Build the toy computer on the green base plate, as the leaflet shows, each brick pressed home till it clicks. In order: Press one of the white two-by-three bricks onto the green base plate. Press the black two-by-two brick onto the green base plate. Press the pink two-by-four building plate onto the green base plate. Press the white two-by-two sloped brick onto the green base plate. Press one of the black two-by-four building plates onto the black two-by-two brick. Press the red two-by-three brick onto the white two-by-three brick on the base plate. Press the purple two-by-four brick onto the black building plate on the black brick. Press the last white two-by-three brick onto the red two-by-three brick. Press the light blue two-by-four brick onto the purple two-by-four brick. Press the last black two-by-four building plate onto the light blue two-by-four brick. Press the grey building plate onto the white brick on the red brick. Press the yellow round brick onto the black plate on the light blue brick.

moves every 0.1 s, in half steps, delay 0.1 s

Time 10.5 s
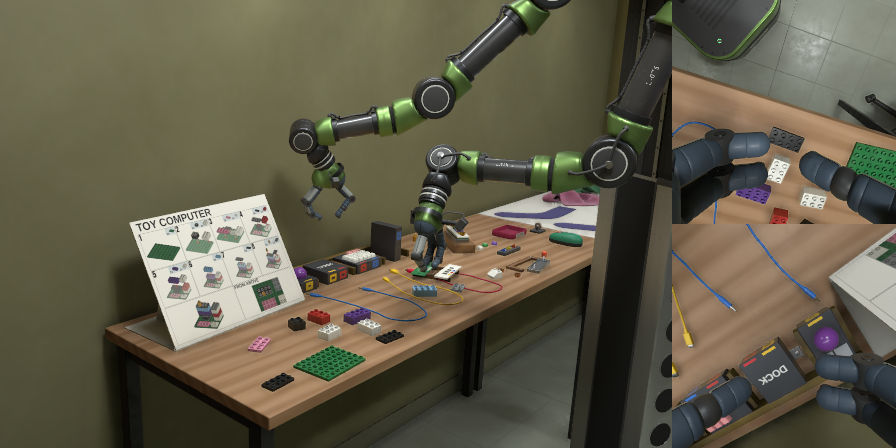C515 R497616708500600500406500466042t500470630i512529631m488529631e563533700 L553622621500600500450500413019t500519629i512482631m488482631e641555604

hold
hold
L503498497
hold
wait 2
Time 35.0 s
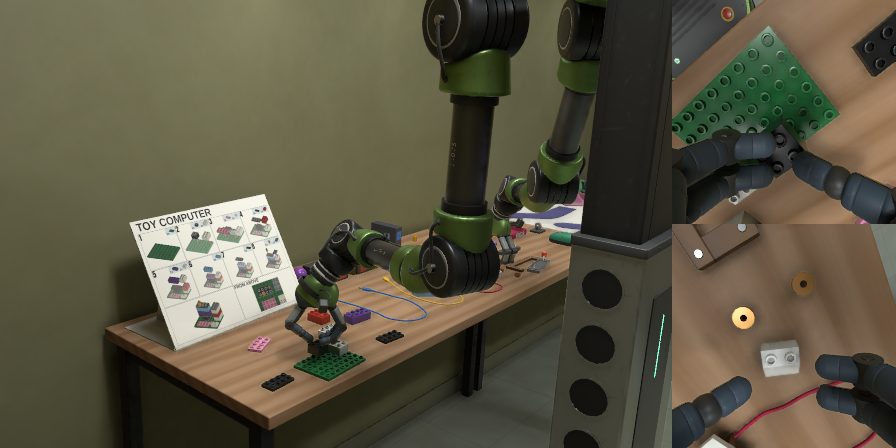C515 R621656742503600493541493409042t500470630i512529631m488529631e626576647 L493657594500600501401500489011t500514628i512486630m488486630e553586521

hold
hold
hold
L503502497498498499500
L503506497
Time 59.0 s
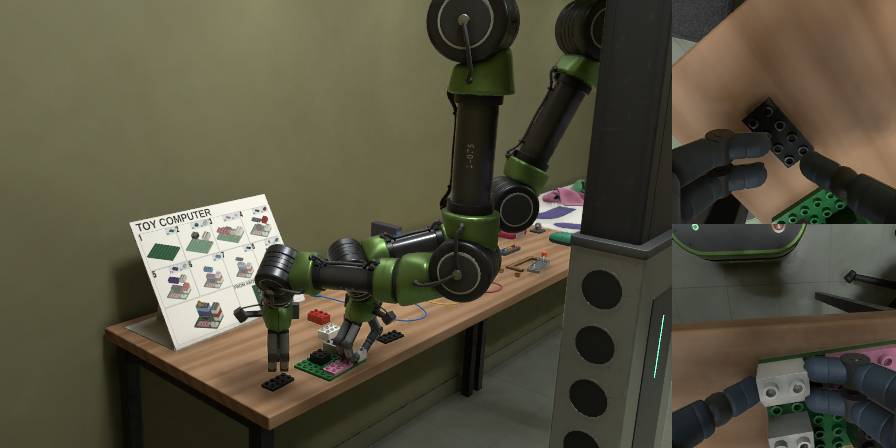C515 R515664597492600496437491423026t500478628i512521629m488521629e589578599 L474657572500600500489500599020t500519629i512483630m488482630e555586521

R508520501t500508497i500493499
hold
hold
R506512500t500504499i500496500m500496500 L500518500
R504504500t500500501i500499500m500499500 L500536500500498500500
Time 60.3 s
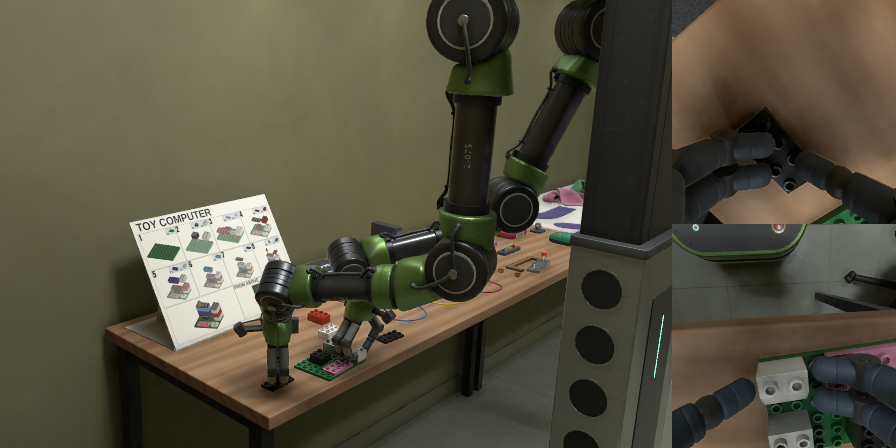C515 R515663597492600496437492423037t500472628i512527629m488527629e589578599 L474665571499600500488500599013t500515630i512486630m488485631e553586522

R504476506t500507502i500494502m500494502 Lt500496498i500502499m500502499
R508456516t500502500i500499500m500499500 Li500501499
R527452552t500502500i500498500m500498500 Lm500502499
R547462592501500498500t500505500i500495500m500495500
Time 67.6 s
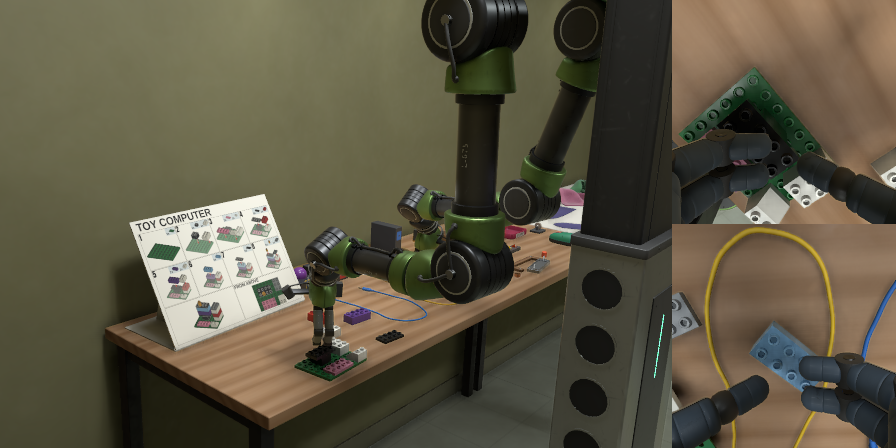C515 R565656703500600500435500424020t500481629i512518631m488518631e608582625 L495654602497600501487499599018t500518629i512483630m488483630e554586519

L501500652499504497500t500501501i500499501
L502502656501504498500
L503502657501504498500
L503502652501504498500
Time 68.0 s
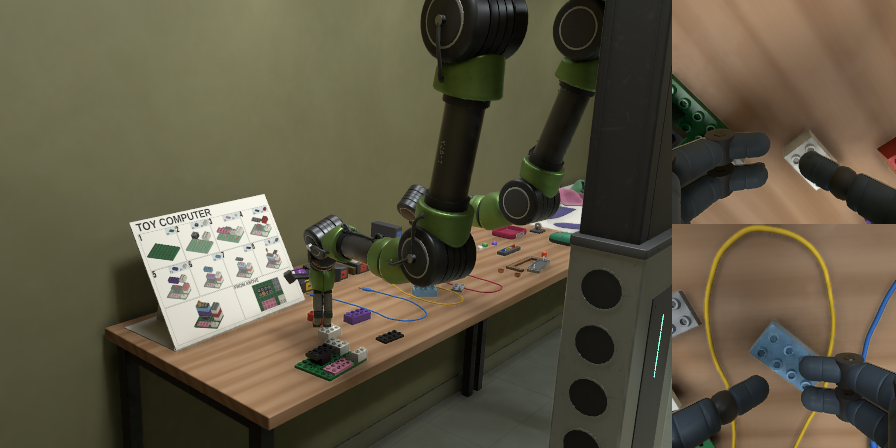C515 R564656703500600500435500424020t500481629i512518631m488518631e608582625 L494655628499600500490500599019t500519629i512482631m488482630e542584538

L504502644501504498500
L504502618501504498500
L503502590
L501500550
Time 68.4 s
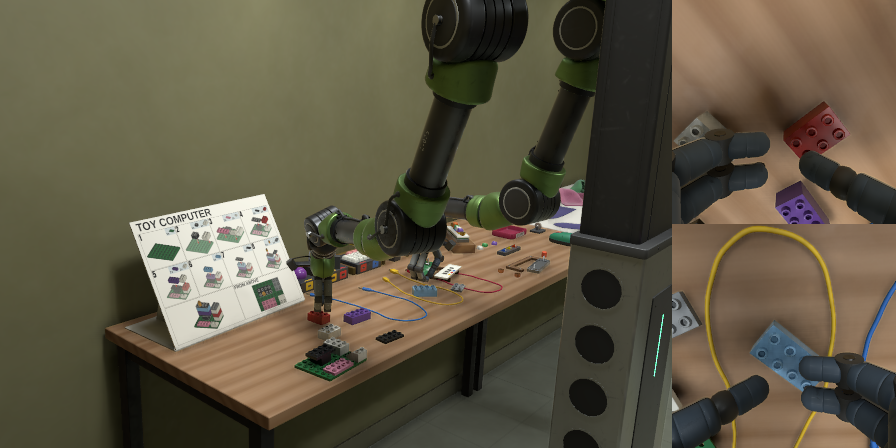C515 R564656703500600500435500424020t500481629i512518631m488518631e608582625 L494656649500600499492501600019t500519629i512482631m488482630e534577557

hold
hold
L501498498
hold
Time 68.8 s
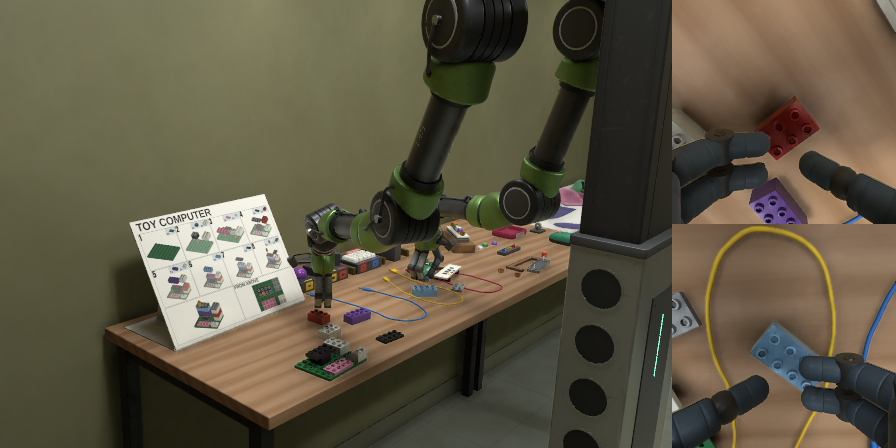C515 R565656703500600500435500424020t500481629i512518631m488518631e608582625 L495656652500600500492500600019t500519629i512482631m488482630e533576560

hold
L498512499
L498526499
L499532497
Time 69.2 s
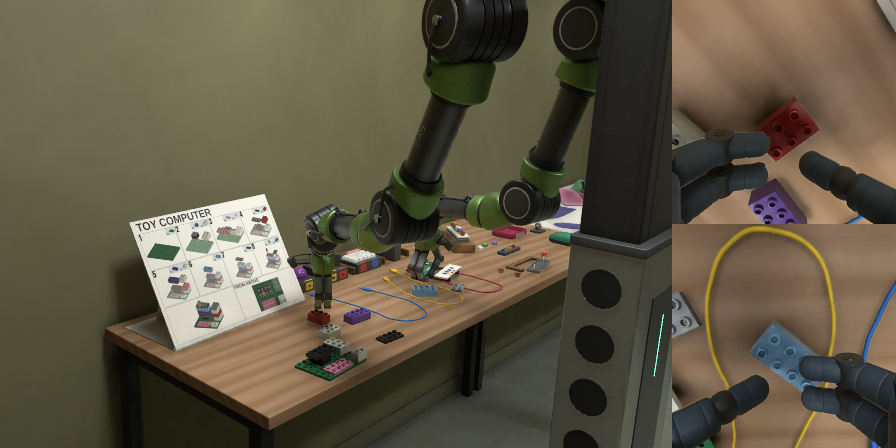C515 R565656703500600500435500424020t500481629i512518631m488518631e608582625 L494658652500600500492500600019t500519629i512482631m488482630e533576560

L499528497
L502518496
L502510496t500496500i500504500m500504501
L501504498t500495500i500505500
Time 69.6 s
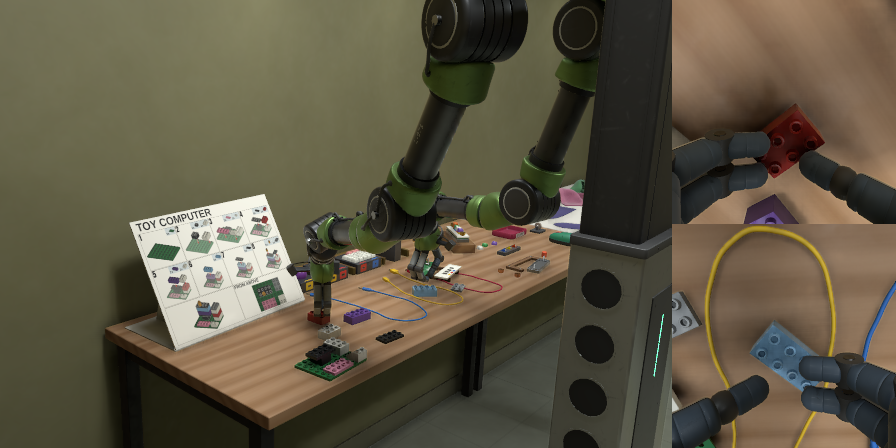C515 R564656703500600500435500424020t500481629i512518631m488518631e608582625 L494661652500600500492500600018t500518629i512483631m488483630e532575562

L501502498t500495500i500505500m500505500
Lt500495500i500499500m500499500
Lt500498499i500502499m500502499
Lt500497498i500503498m500503498
Lt500498498
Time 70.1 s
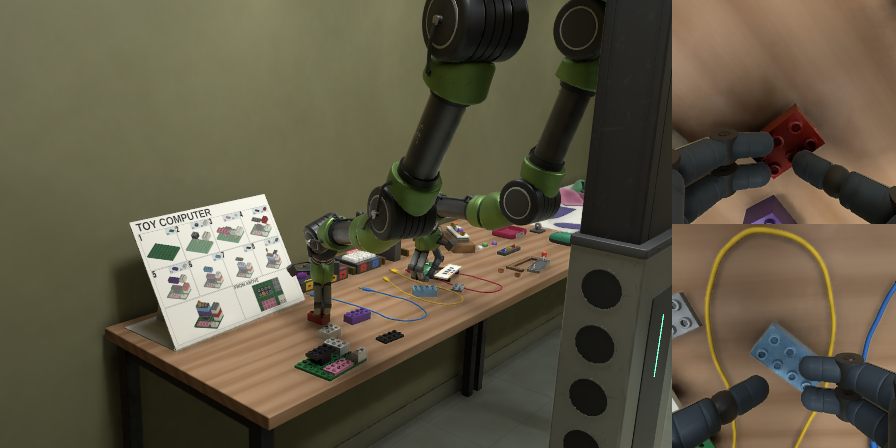C515 R565656703500600500435500424020t500481629i512518631m488518631e608582625 L494662652500600500492500600012t500514629i512485630m488485630e532575562

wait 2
L501484492
L506466481
L512452449
L520446413500498500500t500497498i500503499m500503499
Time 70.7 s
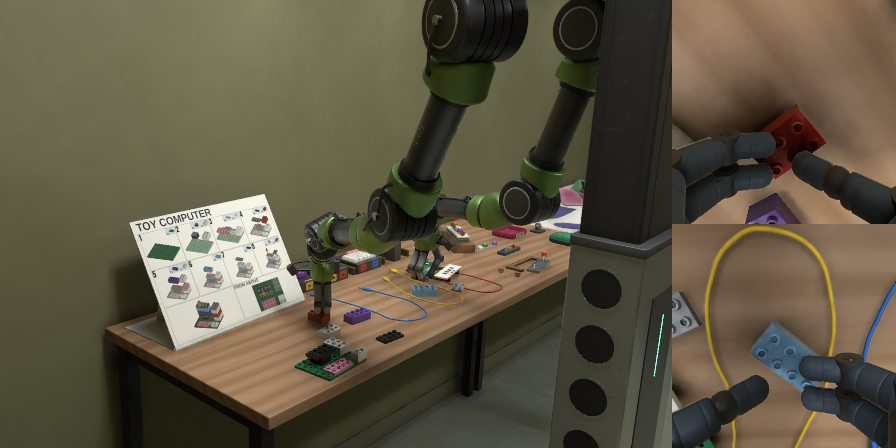C515 R564656703500600500435500424020t500481629i512518631m488518631e608582625 L494659651500600500492500600011t500514629i512486630m488486630e534577558

L525452381t500496498
L530458363500496500500i500504499m500504499
L531470353500496500500t500495497i500504498
L531480353500494500500t500494497i500505498m500505498
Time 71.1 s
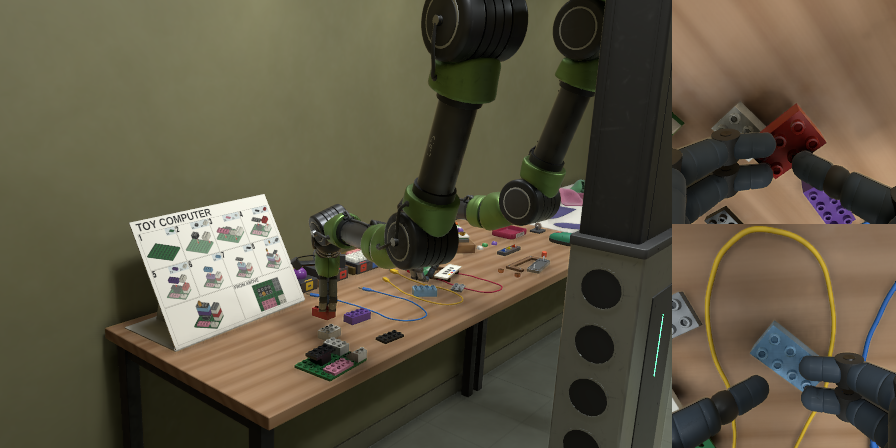C515 R565656703500600500435500424020t500481629i512518631m488518631e608582625 L499651633500600501491499600011t500514629i512486631m488486630e543584537

L529492365
L524502382500496500500
L519514417
L513520447
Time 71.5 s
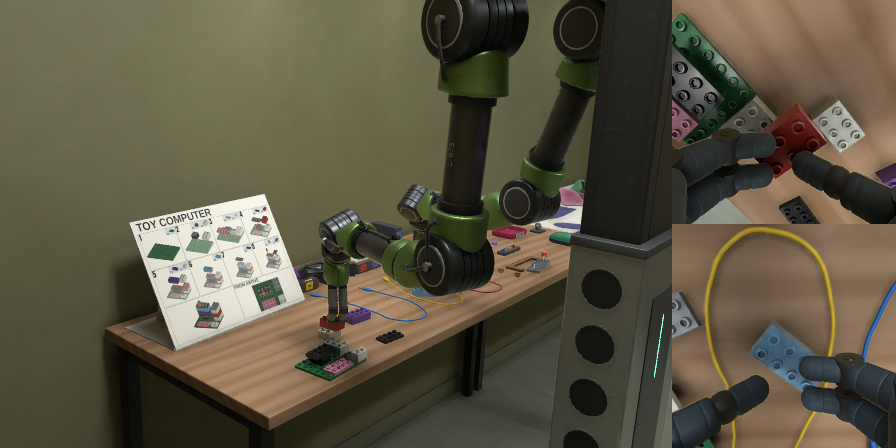C515 R565656703500600500435500424020t500481629i512518631m488518631e608582625 L503650611499600501488499599011t500514629i512486631m488486631e553586520

L506518474
hold
hold
hold
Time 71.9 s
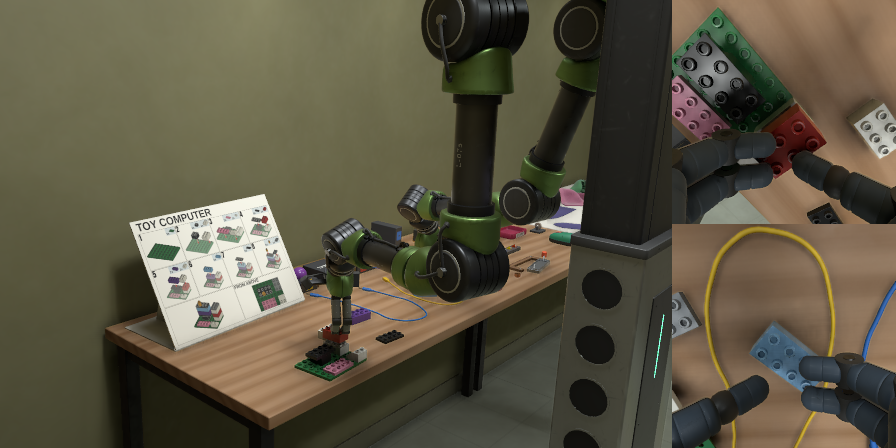C515 R564656703500600500435500424020t500481629i512518631m488518631e608582625 L504653607499600501488499599011t500514629i512486631m488486631e555586518

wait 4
L500498500
hold
hold
L503498499
hold
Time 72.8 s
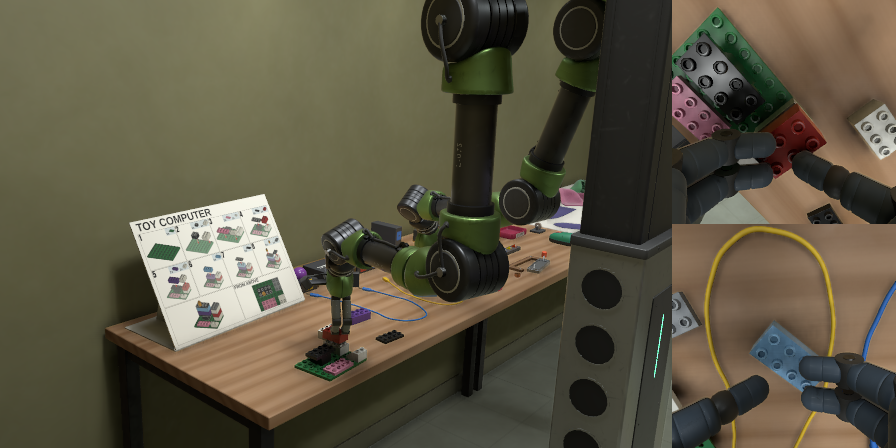C515 R564656703500600500435500424020t500481629i512518631m488518631e608582625 L505653607500600501488499599011t500514629i512486631m488486631e555586518

hold
L503502497503498499500
L504506495506496500500
L504508495
L502508496
L499506497
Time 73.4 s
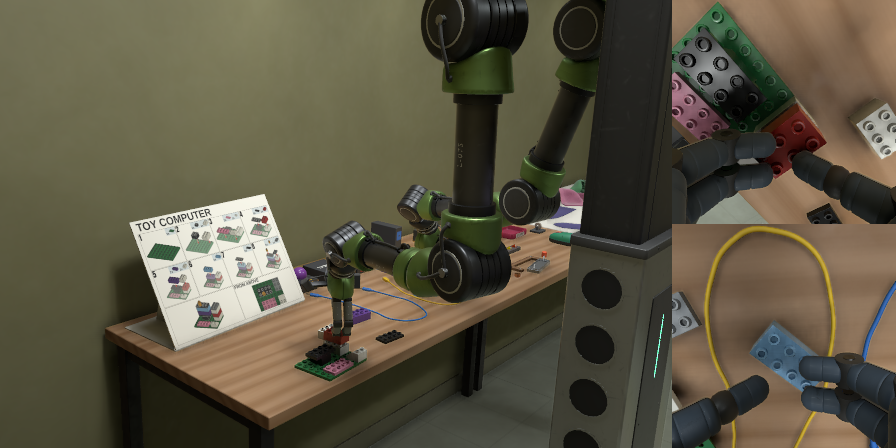C515 R564656703500600500435500424020t500481629i512518631m488518631e608582625 L505654607499600503486497599011t500514629i512486631m488486631e556586516

hold
hold
L503500497
L505500498
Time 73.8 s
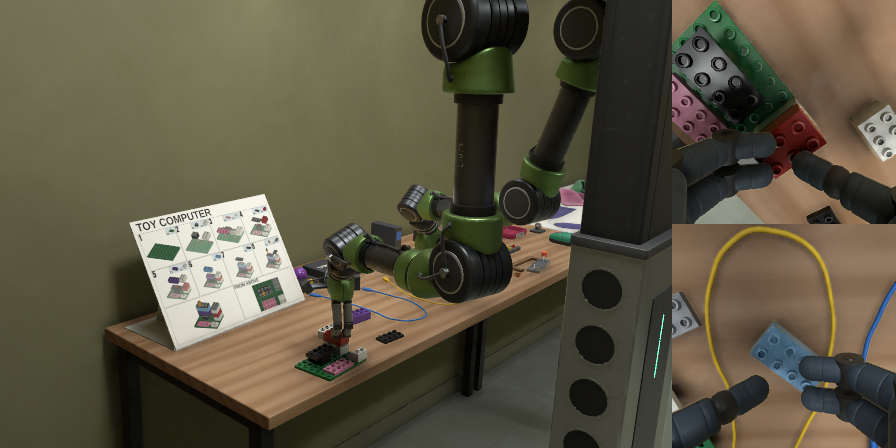C515 R565656703500600500435500424020t500481629i512518631m488518631e608582625 L505654607499600504486496599011t500514629i512486631m488486630e556586516

L506500500
L501500503t500493496
L499502502
L498506499
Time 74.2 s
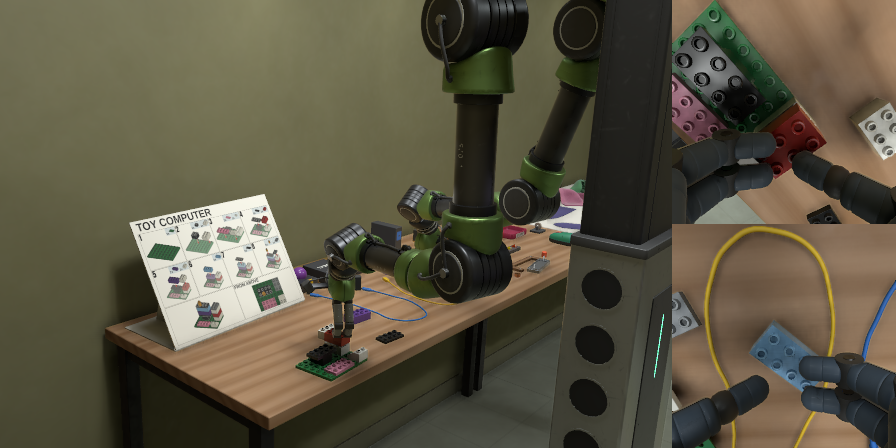C515 R564656703500600500435500424020t500481629i512518631m488518631e608582625 L505654607499600503486496599011t500514629i512486631m488486630e555586516

L500512494
L501516492
L502520490
L502522490
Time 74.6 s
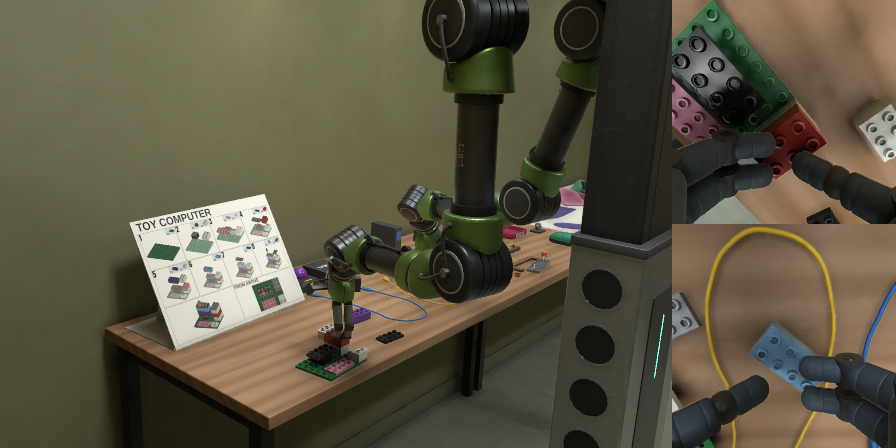C515 R565656703500600500435500424020t500481629i512518631m488518631e608582625 L505655607499600504486496599011t500514628i512486630m488486630e556586516

L503526488
L503530488
L503534486
L503534486
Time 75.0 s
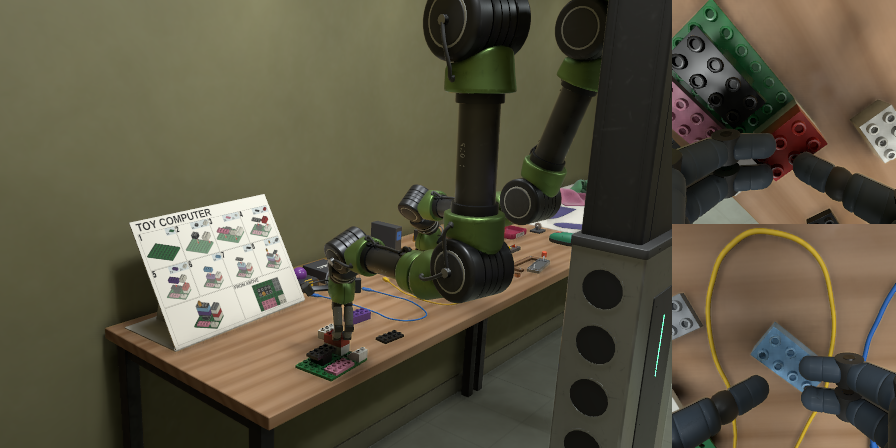C515 R565656703500600500435500424020t500481629i512518631m488518631e608582625 L505656607499600505486495599011t500515627i512486629m488486629e556585516

L503534486
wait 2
L502522490t500495500i500504500m500504500
L503512493t500498500i500502500m500502500
L502502496t500501500i500499500m500499500
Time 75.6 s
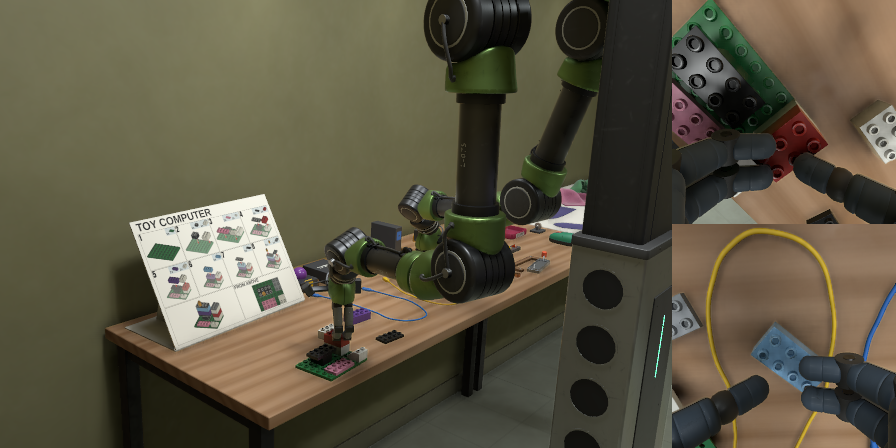C515 R565656703500600500435500424020t500481629i512518631m488518631e608582625 L505656607499600505486495599012t500515626i512486629m488486629e556586516

L501494498
L500492500t500501500
L501488503
L506476513500502500500t500501501i500498501m500498501
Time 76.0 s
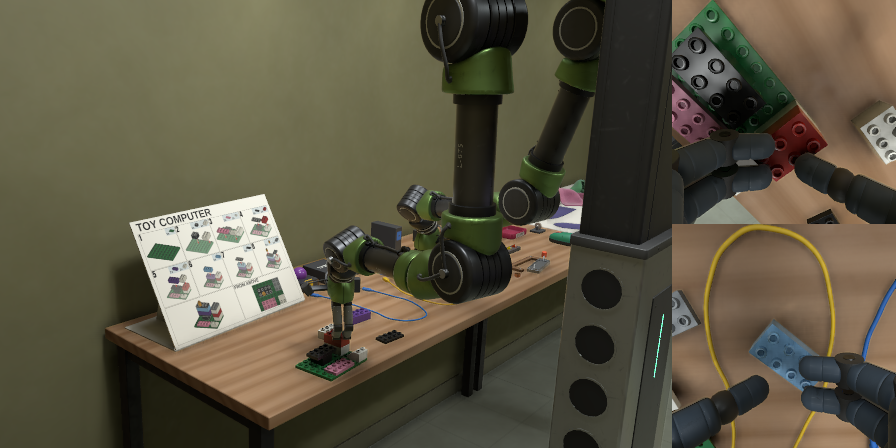C515 R564656703500600500435500424020t500481629i512518631m488518631e608582625 L505655607499600504486496599013t500516626i512485629m488485629e555586516

L509466532500504500500t500502502i500497501m500498501
L518468574498508499500m500497501
L527478615498512499500t500502502i500498501m500498501
L538494647496516498500
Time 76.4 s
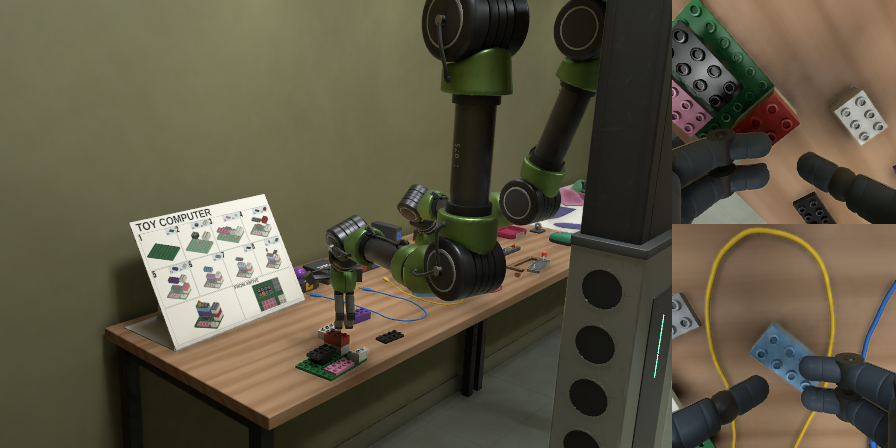C515 R565656703500600500435500424020t500481629i512518631m488518631e608582625 L507650617500600503490497599018t500518628i512483630m488483630e551586523

L541504661498518499500
L542516662498518499500t500501501
L542524653498516499500
L535526626498514499500
